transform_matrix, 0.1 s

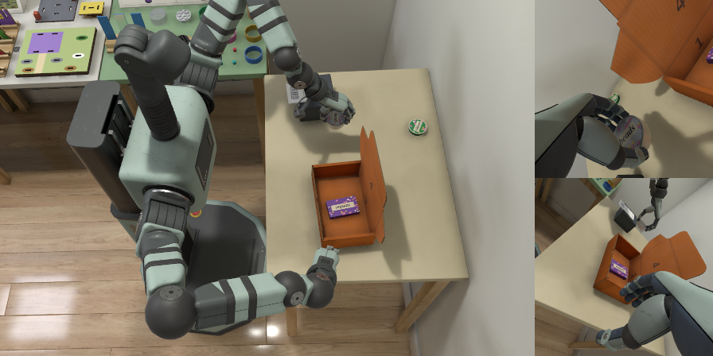R 435 -235 962, 1 1 -100, 18 98 1, 55, tips 13 6 105, 17 73 105, 4 74 106, -10 74 102. L 442 218 933, 2 1 -100, -100 -4 -2, 47, tips 13 -12 104, 18 -71 105, 3 -72 105, -10 -67 102. Base. Camera 422 -620 2155, -11 46 -88, 99 12 -5
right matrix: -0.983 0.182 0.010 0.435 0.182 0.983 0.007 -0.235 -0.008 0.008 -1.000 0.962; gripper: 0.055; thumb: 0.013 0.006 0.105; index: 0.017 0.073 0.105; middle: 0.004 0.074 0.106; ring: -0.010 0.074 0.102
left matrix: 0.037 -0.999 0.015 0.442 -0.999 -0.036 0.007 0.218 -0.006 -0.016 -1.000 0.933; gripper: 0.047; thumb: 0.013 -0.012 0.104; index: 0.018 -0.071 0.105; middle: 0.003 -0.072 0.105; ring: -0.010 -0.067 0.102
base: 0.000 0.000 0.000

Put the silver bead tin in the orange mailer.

right matrix: -0.983 0.182 0.009 0.436 0.182 0.983 0.008 -0.236 -0.007 0.010 -1.000 0.961; thumb: 0.013 0.005 0.104
left matrix: -0.026 -1.000 0.006 0.447 -1.000 0.026 -0.002 0.160 0.002 -0.006 -1.000 0.930; gripper: 0.032; thumb: 0.012 -0.024 0.103; index: 0.018 -0.065 0.105; middle: 0.003 -0.068 0.105; ring: -0.011 -0.064 0.102
